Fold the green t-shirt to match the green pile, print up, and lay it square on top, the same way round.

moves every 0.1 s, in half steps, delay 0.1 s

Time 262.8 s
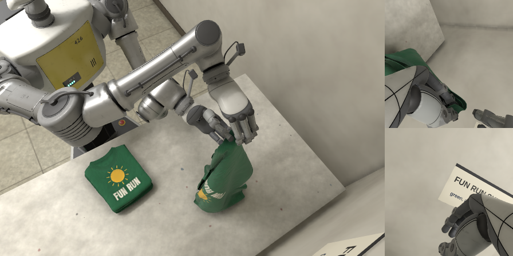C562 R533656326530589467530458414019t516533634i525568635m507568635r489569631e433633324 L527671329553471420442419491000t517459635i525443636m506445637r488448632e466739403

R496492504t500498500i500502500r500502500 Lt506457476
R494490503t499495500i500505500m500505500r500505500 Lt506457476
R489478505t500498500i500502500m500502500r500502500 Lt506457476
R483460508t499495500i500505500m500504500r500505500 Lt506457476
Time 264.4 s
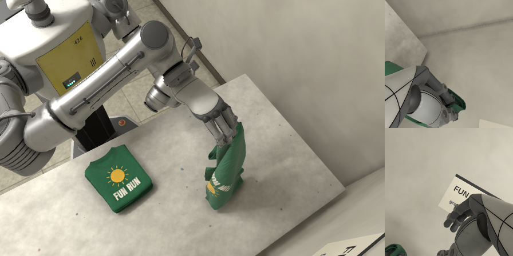C562 R515647322537589473554456428043t514521634i525580636m507580635r489581631e412628304 L528668335539480410423440480000t517458635i525443636m506445637r488448632e483738417

R455506469498478502500 L510482537518508480500t506457476
R455508473498478504500 L510482537518506480500t506457476
R456508475500478504500 L510480539518506480500t506457476e528490535
R460508480500478502500 L510480537518508480500t506457476
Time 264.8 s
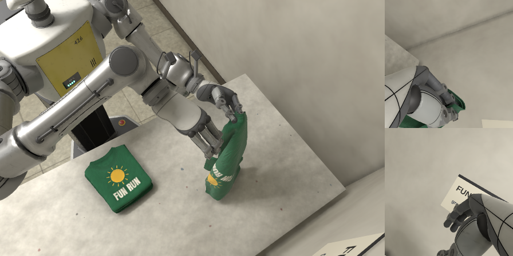C562 R506649315539589478565456438043t514521634i525580636m507580635r489581631e399632293 L531666342532488406414454477000t517458635i525443636m506445637r488448632e491736425

R464510484500478502500 L510480535518508482500t506457476
R467510488500478502500 L510480535518506482500t506457476
R471510493498480502500 L509480533516508482500t506457476
R472514499498482502500 L509480531514510481500t506457476
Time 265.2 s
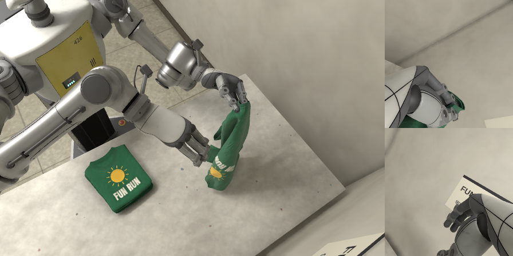C562 R499651312541590484575457449043t514521634i525580636m507580635r489581631e388636286 L533662349526497403408469476000t517458635i525443636m506445637r488449632e497733433

R471518505498486500500 L509480531512510481500t506457476
R471524505498488498500 L509480531510510481500t506457476e527486551
R471528505496488498500 L509478531510510481500t506457476e527484551
R473534505496488500500 L509478529510510483500t506457476e525482551
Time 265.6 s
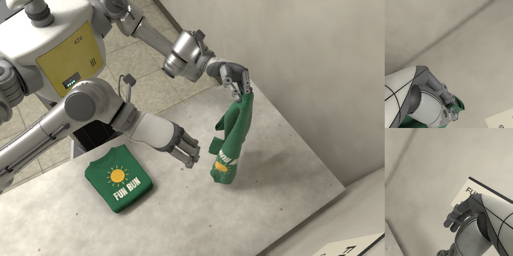C562 R494655312543589487580456459043t514521634i525580636m507580635r489581631e380640282 L534659355519503402403484481000t517458635i525443636m506445637r488449632e503730442

R473540507498488500500 L507476529508510483500t506457476
R471544509498488498500 L507476531508510481500t506457476
R471548509498486498500 L509474531510510481500t506457476
R471552509498486500500 L509472531510510483500t506457476
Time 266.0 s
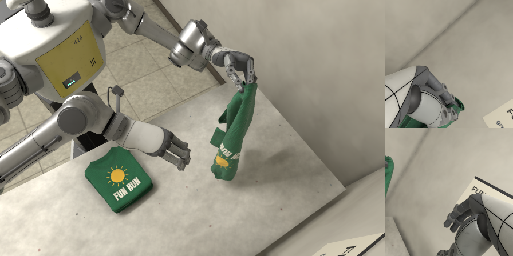C562 R488663313545589488582454467043t514521634i525580636m507580635r489581631e373644279 L536655360513508401401498487000t517458635i525443636m506445637r488449632e508726453

R471556511498488500500 L507470529510510483500t506457476
R470560513496488498500 L507472529510510481500t506457476
R470562513496488498500 L507470529510510481500t506457476
R470566513498488500500 L507470531508510483500t506457476
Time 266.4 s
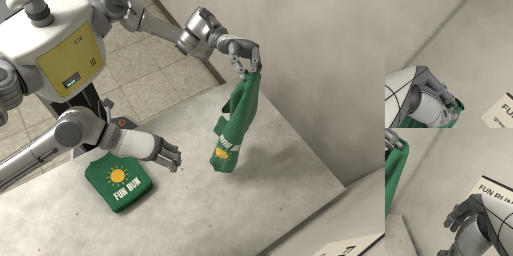C562 R483675315547588491584452475043t514521634i525580636m507580635r489581631e365650276 L538650366507514401401511495000t517458635i525443636m506445637r488449632e512720462

R472568513498488500500 L507468529508510483500t506457476
R472570515496488498500 L507468529510510481500t506457476
R472568515496488498500 L507468527510510483500t506457476e513460550
R474562515498490500500 L505472527508508485500t506457476
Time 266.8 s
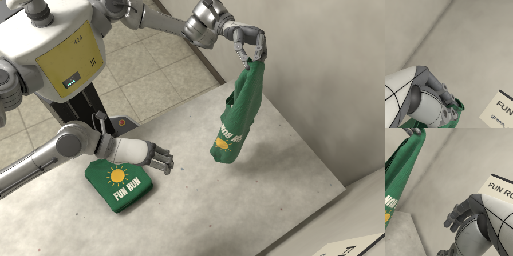C562 R477689317549587493585450484043t514521634i525580636m507580635r489581631e359657274 L540644372502520402403524503000t517458635i525443636m506445637r488449632e514714472

R480550514498492500500 L504476523505508488500t506457476
R485536510498494500500 L504482517505506490500t506457476
R489524507500496500500 L503488510t506457476
Lt506457476
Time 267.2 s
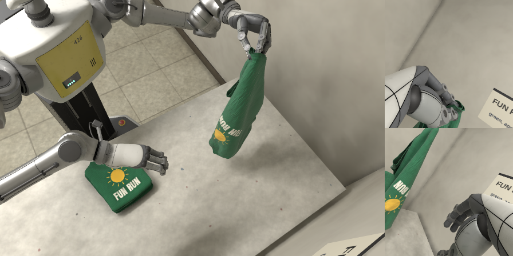C562 R473700320550586494586450490043t514521634i525580636m507580635r489581631e355662274 L541639376498525403406532510000t517458635i525443636m506445637r488449632e516707480

L496496502500500498500t506457476
Lt506457476
Lt506457476
Lt506457476
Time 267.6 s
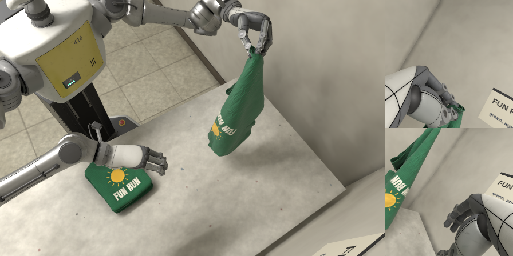C562 R473702320550586495586450491043t514521634i525580636m507580635r489581631e355663274 L541639376499526403406534510000t517458635i525443636m506445637r488448632e516707481

Lt506457476
Lt506457476
Lt506457476
Lt506457476
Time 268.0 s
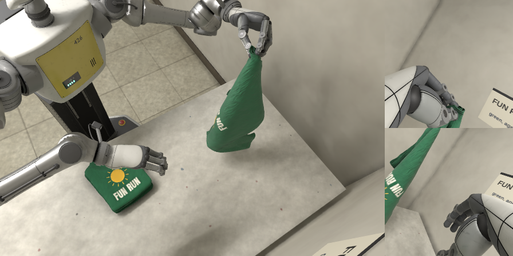C562 R473702320550586495586450491043t514521634i525580636m507580635r489581631e355663274 L541639376499526403406534510000t517458635i525443636m506445637r488448632e516707481

L498498502t506457476
Lt506457476
Lt506457476
Lt506457476
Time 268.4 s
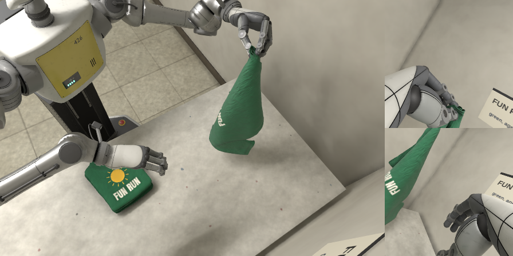C562 R473702320550586495586450491043t514521634i525580636m507580635r489581631e355663274 L541639376499526403406534510000t517458635i525443636m506445637r488448632e516707481

Lt506457476
Lt506457476
Lt506457476
Lt506457476
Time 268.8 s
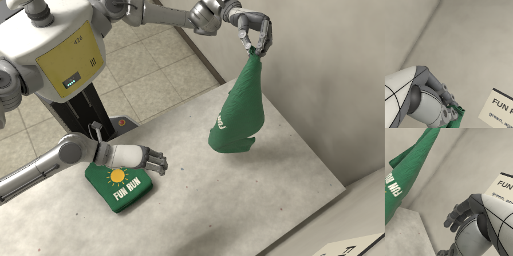C562 R473702320550586495586450491043t514521634i525580636m507580635r489581631e355663274 L541639376499526403406534510000t517458635i525443636m506445637r488448632e516707481

Lt506457476
Lt506457476
Lt506457476
Lt506457476
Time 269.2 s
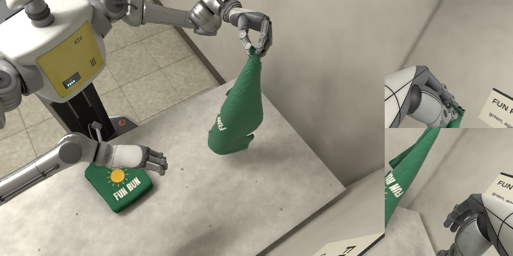C562 R473702320550586495586450491043t514521634i525580636m507580635r489581631e355663274 L541639376499526403406534510000t517458635i525443636m506445637r488448632e516707481

Lt506457476
Lt506457476
Lt506457476
Lt506457476
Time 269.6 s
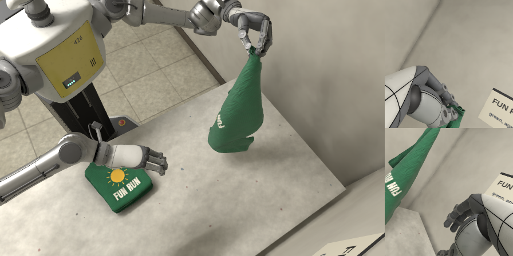C562 R473702320550586495586450491043t514521634i525580636m507580635r489581631e355663274 L541639376499526403406534510000t517458635i525443636m506445637r488448632e516707481

Lt506457476
Lt506457476
Lt506457476
Lt506457476
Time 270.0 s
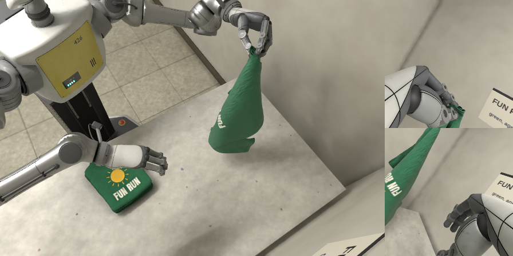C562 R473702320550586495586450491043t514521634i525580636m507580635r489581631e355663274 L541639376499526403406534510000t517458635i525443636m506445637r488448632e516707481

Lt506457476
Lt506457476
Lt506457476
Lt506457476
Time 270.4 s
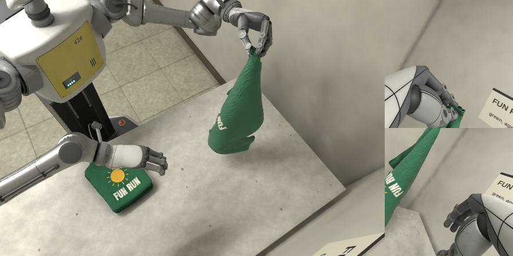C562 R473702320550586495586450491043t514521634i525580636m507580635r489581631e355663274 L541639376499526403406534510000t517458635i525443636m506445637r488448632e516707481

Lt506457476
Lt506457476
Lt506457476
Lt506457476
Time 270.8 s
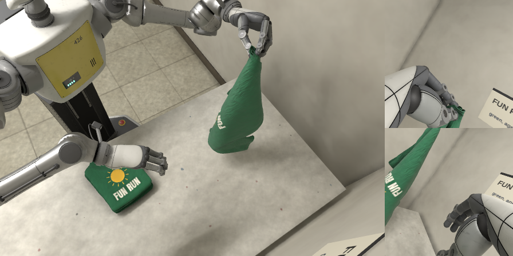C562 R473702320550586495586450491043t514521634i525580636m507580635r489581631e355663274 L541639376499526403406534510000t517458635i525443636m506445637r488448632e516707481

Lt506457476
Lt506457476
Lt506457476
Lt506457476
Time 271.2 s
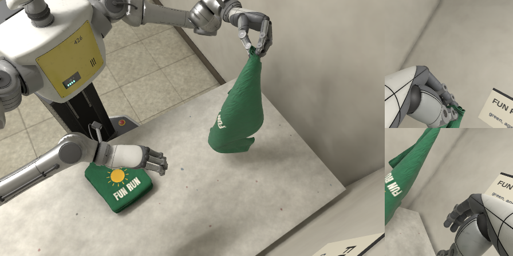C562 R473702320550586495586450491043t514521634i525580636m507580635r489581631e355663274 L541639376499526403406534510000t517458635i525443636m506445637r488448632e516707481

Lt506457476
Lt506457476
Lt506457476
Lt506457476
Lt506457476
Lt506457476
L496498502500502500500t506457476
L496498502500506500500t506457476
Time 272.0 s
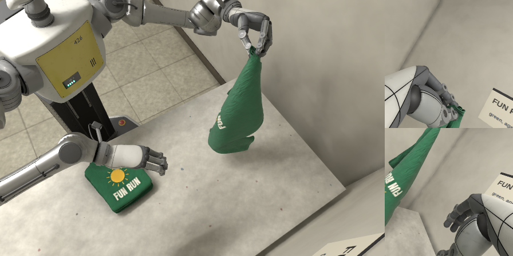C562 R473702320550586495586450491043t514521634i525580636m507580635r489581631e355663274 L541639376499526403406534510000t517458635i525443636m506445637r488448632e516707481

L494498503500510498500t506457476
L492498503500514496500t506457476
L490500503502520496500t506457476
L488500503502524496500t506457476
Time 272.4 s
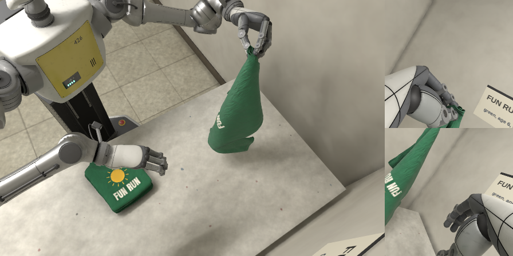C562 R473702320550586495586450491043t514521634i525580636m507580635r489581631e355663274 L540639376491527404408535518000t517458635i525443636m506445637r488448632e516706483

L486498502502526496500t506457476
L486498502503526494500t506457476
L486498500503526494500t506457476
L486498500502528496500t506457476
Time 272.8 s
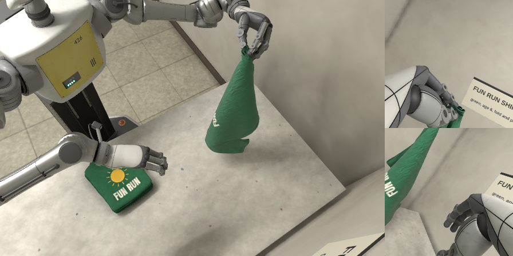C562 R473701320550586495586450491043t514521634i525580636m507580635r489581631e355663274 L537639377475529408414537535000t517458635i525443636m506445637r488448632e515703488

L484498502500528496500t506457476
L486498502501528494500t506457476
L486498500503526494500t506457476
L484498500503526494500t506457476
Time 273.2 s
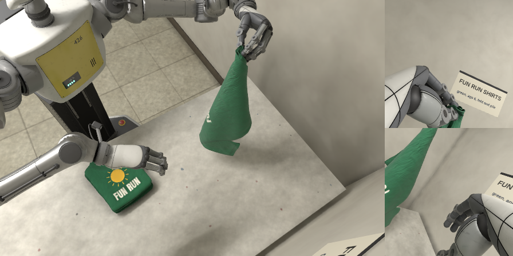C562 R473702320550586495586450491043t514521634i525580636m507580635r489581631e355663274 L533640377458531415424540552000t517458635i525443636m506445637r488448632e515700492

L484498500502526496500t506457476
L484498500502528496500t506457476
L484498500503528494500t506457476
L484498498503528494500t506457476
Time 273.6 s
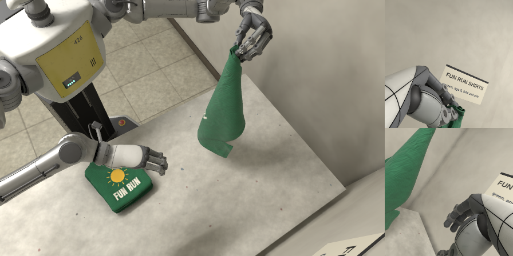C562 R473702320550586495586450491043t514521634i525580636m507580635r489581631e355663274 L530640377443534425437541566000t517458635i525443636m506445637r488449632e517697489

L484498498503526494500t506457476
L484498498503526494500t506457476
L484498500503528494500t506457476
L482498500502528496500t506457476
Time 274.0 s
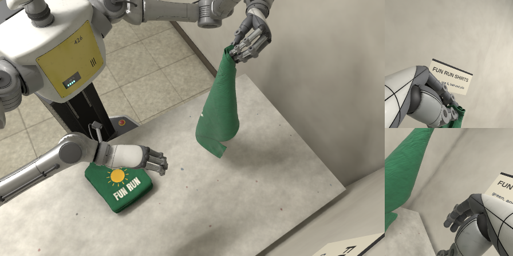C562 R473702320550586495586450491043t514521634i525580636m507580635r489581631e355663274 L526640377430538439455542579000t517458635i525443636m506446637r488449632e519697480

L482498500502528496500t506457476
L482498498503526494500t506457476
L484496498503526494500t506457476
L484498498503528494500t506457476
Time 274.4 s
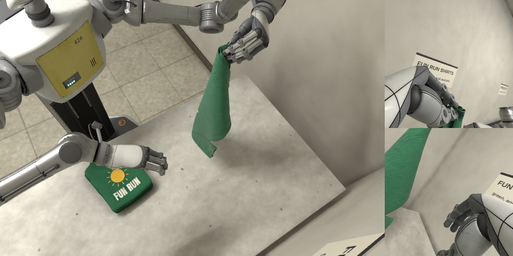C562 R473702320550586495586450491043t514521634i525580636m507580635r489581631e355663274 L523640377421541455472542586000t517458635i525443636m506446637r488449632e520694472

L482498498503528494500t506457476
L482498498503526494500t506457476
L482498498503526494500t506457476
L482500498502528496500t506457476
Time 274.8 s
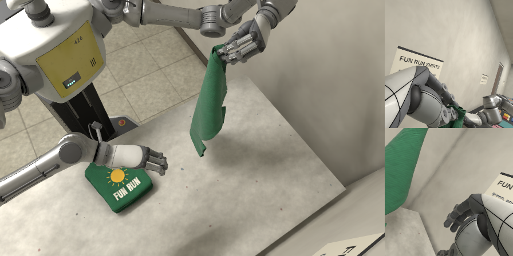C562 R473702320550586495586450491043t514521634i525580636m507580635r489581631e355663274 L520640377416545469489541590000t517458635i525443636m506446636r488449632e521692465

L482498498502528496500t506457476
L482498498503526494500t506457476
L482498498503526494500t506457476
L480498498503528494500t506457476
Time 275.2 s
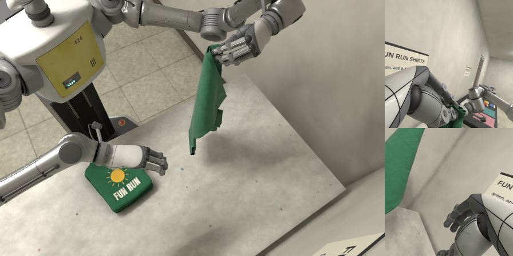C562 R473702320550586495586450491043t514521634i525580636m507580635r489581631e355663274 L517641377413548486508540591000t517458635i525443636m506446636r488449632e522688456

L480498498503528494500t506457476
L480498498503526494500t506457476
L482498500503526494500t506457476
L482498500503528494500t506457476
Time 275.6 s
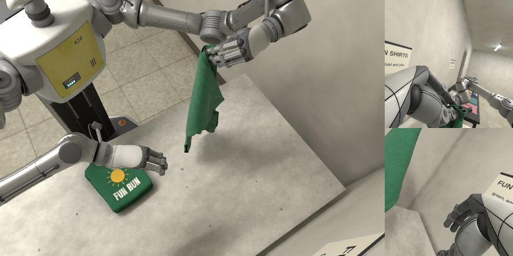C562 R473702320550586495586450491043t514521634i525580636m507580635r489581631e355663274 L513641377414551504527538589000t517458635i525443636m506446636r488449632e521683448

L482500500502526496500t506457476
L482498498502524496500t506457476
L484498498502520496500t506457476
L488498501500514496500t506457476
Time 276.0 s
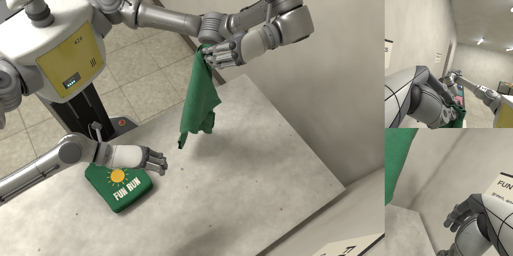C562 R473702320550586495586450491043t514521634i525580636m507580635r489581631e355663274 L510641377418553520543535583000t517458635i525443636m506446636r488449632e520679440

L492498503500510498500t506457476
Lt506457476
Lt506457476
Lt506457476
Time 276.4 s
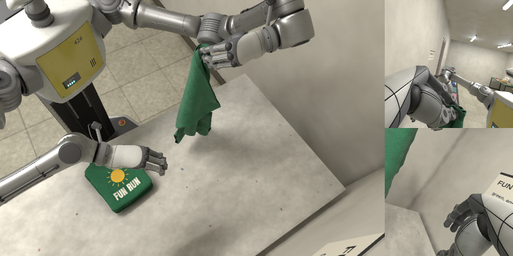C562 R473702320550586495586450491043t514521634i525580636m507580635r489581631e355663274 L509641377420554526549534580000t517458635i525443636m506446636r488449632e519677436

Lt506457476
Lt506457476
Lt506457476
Lt506457476
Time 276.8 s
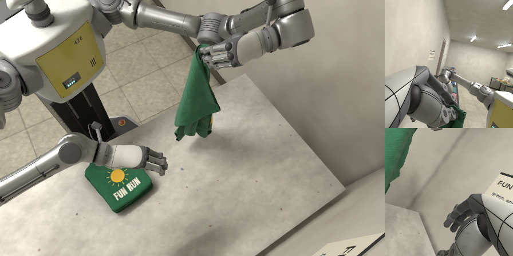C562 R473702320550586495586450491043t514521634i525580636m507580635r489581631e355663274 L509641377420554525549534580000t517458635i525443636m506446636r488449632e519677436

Lt506457476
Lt506457476
Lt506457476
Lt506457476
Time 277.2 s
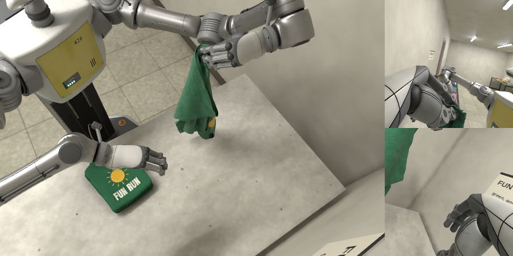C562 R473702320550586495586450491043t514521634i525580636m507580635r489581631e355663274 L509641377420554525548534580000t517458635i525443636m506446636r488448632e519677436

Lt506457476
Lt506457476
Lt506457476
Lt506457476
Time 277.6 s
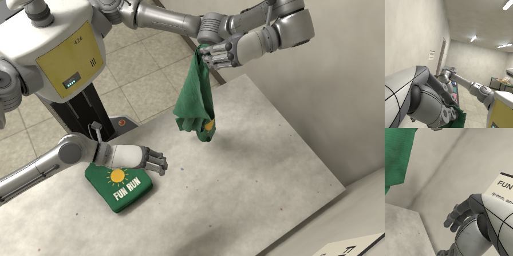C562 R473702320550586495586450491043t514521634i525580636m507580635r489581631e355663274 L509641377420554525548534581000t517458635i525443636m506446636r488448632e519677436

Lt506457476
Lt506457476
Lt506457476
Lt506457476
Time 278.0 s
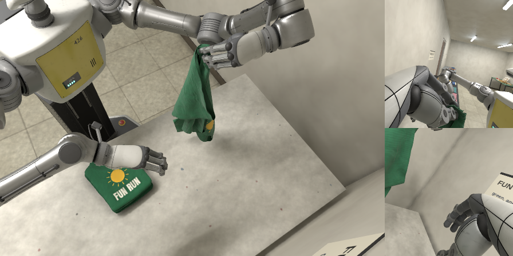C562 R473702320550586495586450491043t514521634i525580636m507580635r489581631e355663274 L509641377420554525548534581000t517458635i525443636m506446636r488448632e519677436

Lt506457476
Lt506457476
Lt506457476
Lt506457476
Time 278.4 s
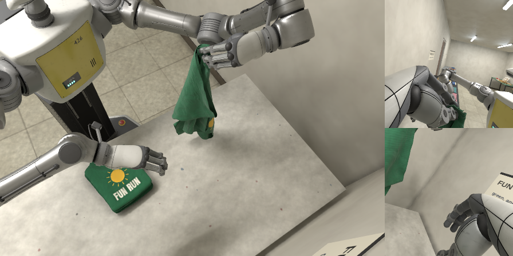C562 R473702320550586495586450491043t514521634i525580636m507580635r489581631e355663274 L509641377420554525548534581000t517458635i525443636m506446636r488448632e519677436

Lt506457476
Lt506457476
Lt506457476
Lt506457476
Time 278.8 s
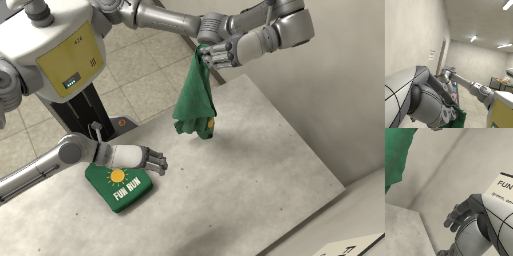C562 R473702320550586495586450491043t514521634i525580636m507580635r489581631e355663274 L509641377420554525548534581000t517458635i525443636m506446636r488448632e519677436

Lt506457476
Lt506457476
Lt506457476
Lt506457476
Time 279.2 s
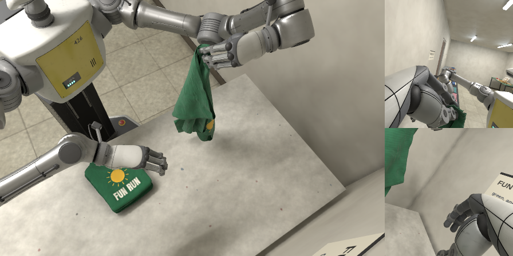C562 R473702320550586495586450491043t514521634i525580636m507580635r489581631e355663274 L509641377420554525548534581000t517458635i525443636m506446636r488448632e519677436

Lt506457476
Lt506457476
Lt506457476
Lt506457476
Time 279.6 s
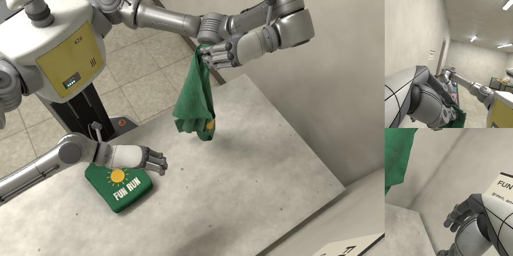C562 R473702320550586495586450491043t514521634i525580636m507580635r489581631e355663274 L509641377420554525548534581000t517458635i525443636m506446636r488448632e519677436

Lt506457476
Lt506457476
Lt506457476
Lt506457476
